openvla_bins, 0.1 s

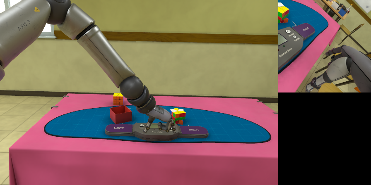R 72 131 708, -2 86 51, 100 2 -1, 61, tips 13 -11 103, 13 89 104, 5 37 63, -9 34 55. Camera 444, 2 -95 -32

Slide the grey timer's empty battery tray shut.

done
